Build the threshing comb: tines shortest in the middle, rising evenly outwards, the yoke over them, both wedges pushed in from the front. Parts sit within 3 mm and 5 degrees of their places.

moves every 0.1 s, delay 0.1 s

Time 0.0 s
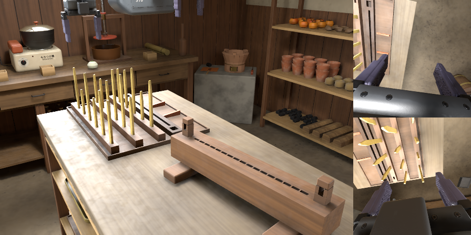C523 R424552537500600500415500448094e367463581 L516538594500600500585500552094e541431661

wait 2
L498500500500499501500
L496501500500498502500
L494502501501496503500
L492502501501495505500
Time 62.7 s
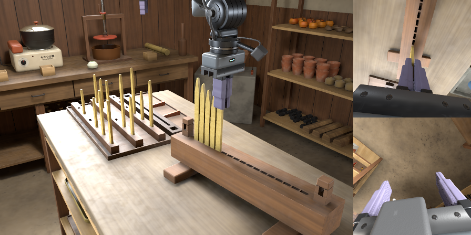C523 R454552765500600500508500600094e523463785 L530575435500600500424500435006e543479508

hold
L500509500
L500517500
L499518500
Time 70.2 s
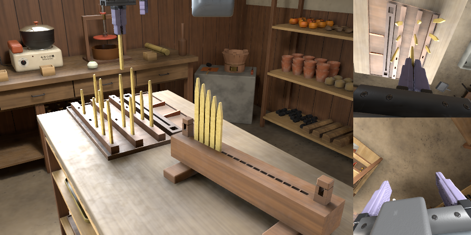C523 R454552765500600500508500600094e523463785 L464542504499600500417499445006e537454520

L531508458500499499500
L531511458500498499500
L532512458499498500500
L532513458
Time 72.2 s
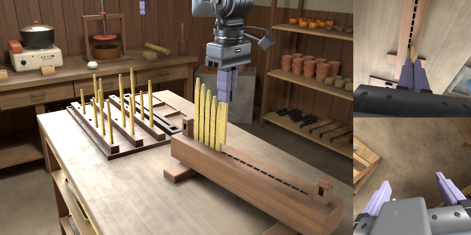C523 R454552765500600500508500600094e523463785 L534573431500600500423499436006e540480508

hold
hold
L499500500
hold
hold
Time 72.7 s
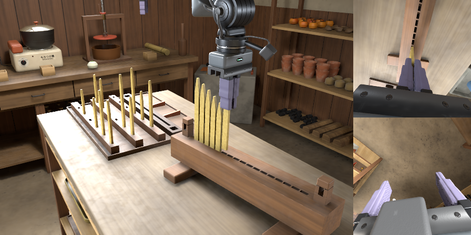C523 R454552765500600500508500600094e523463785 L534574431500600500423500436006e541481508

hold
L500503500500499500500
L500507500
L500509500
L500509500
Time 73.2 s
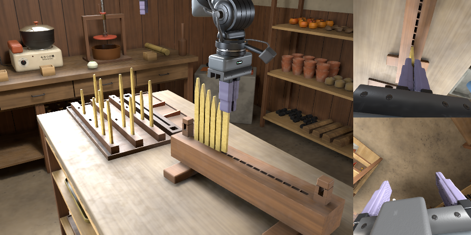C523 R454552765500600500508500600094e523463785 L534577431500600500424500435006e541482507

hold
L500501500
hold
hold
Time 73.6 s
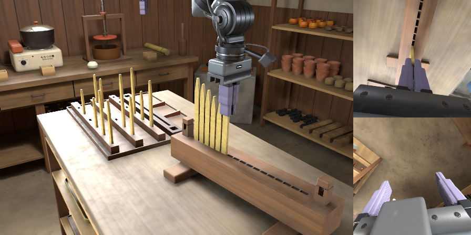C523 R454552765500600500508500600094e523463785 L534578431500600500424500435006e541483507

L500509500
L500517500
L500517500
L500512500500500500514
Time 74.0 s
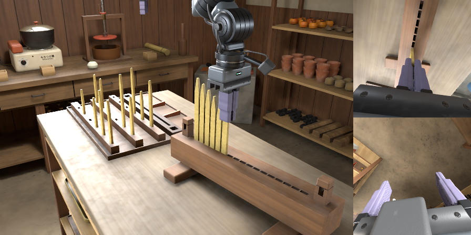C523 R454552765500600500508500600094e523463785 L534584431500600500424500435006e540486506

L500506500
hold
hold
hold
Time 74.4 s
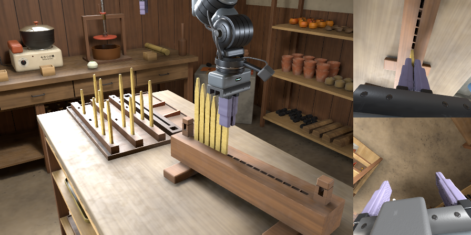C523 R454552765500600500508500600094e523463785 L534585431500600500424500435020e540487506

L500500500
L500498500
L500487500
L500472500
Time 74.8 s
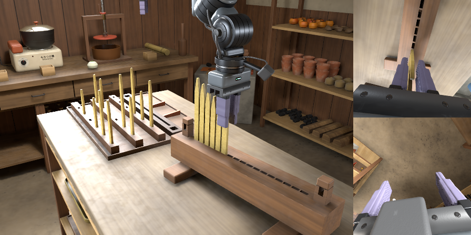C523 R454552765500600500508500600094e523463785 L534581432500600500424500435020e540486506

L498459502
L493454507
L484460518500501500500
L476471529
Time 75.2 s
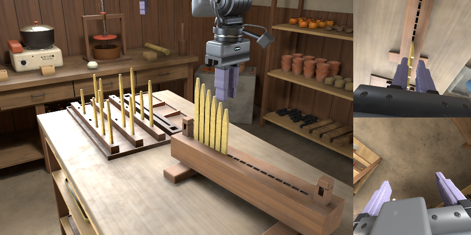C523 R454552765500600500508500600094e523463785 L530564435500600499424499435020e543472511

L470481536501501500500
L466488539501502500500
L465495540
L466500541501501500500
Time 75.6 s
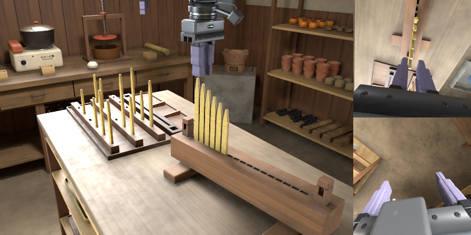C523 R454552765500600500508500600094e523463785 L515558452500600499422500437020e549462517

L465504541501502500500
L465506541
L465507541500501501500
L466508540500502501500
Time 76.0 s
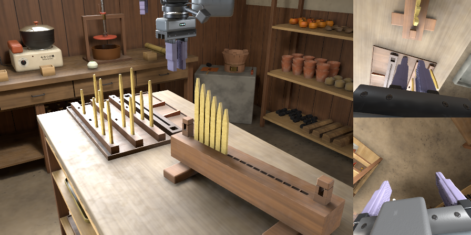C523 R454552765500600500508500600094e523463785 L498561472500600499421499439020e551461518

L466508540501502500500
L465508540
L465508540501501500500
L465508540500502500500
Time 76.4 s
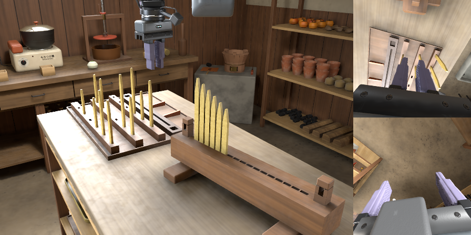C523 R454552765500600500508500600094e523463785 L484564488500600500419500441020e547464515

L466508540500502500500
L466508541
L465508541501502500500
L465508540e469515491
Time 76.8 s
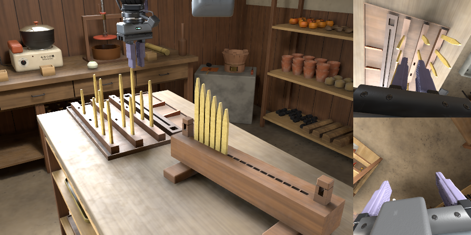C523 R454552765500600500508500600094e523463785 L468567506500600500418500443020e537471510

L465509540500502500500e465512494
L467509538e463513496
L472509534500501500500e468520495
L476508528e473528494
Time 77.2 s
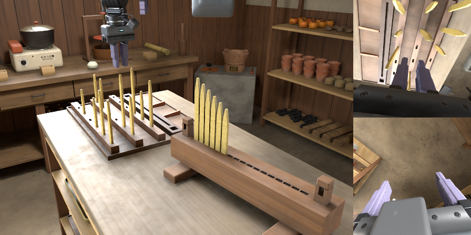C523 R454552765500600500508500600094e523463785 L454571523501600499417500445020e521478508

L478507525500501501500
L481506521e478522499
L484505517e480499504
L485504516501501500500e479482509
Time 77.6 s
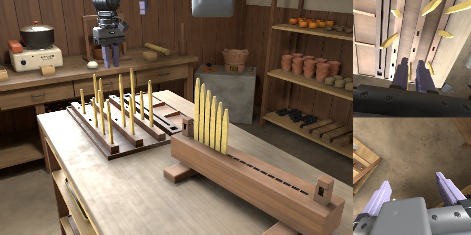C523 R454552765500600500508500600094e523463785 L446574532500600499416500445020e511486507

L485504516e478476512
L485506518500501500500e476477514
L480510524e467479519
L474517530500501500500e458484524
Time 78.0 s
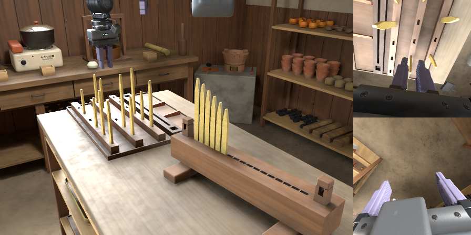C523 R454552765500600500508500600094e523463784 L436578542500600499415500447020e499476514

L479522525501502500500
L488523515
L495515506
L498505501500500501500
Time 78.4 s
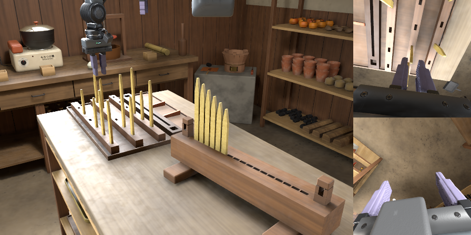C523 R454552765500600500508500600094e523463785 L431586548501600500415501448020e486475521

L500501499
hold
hold
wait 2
L501515501
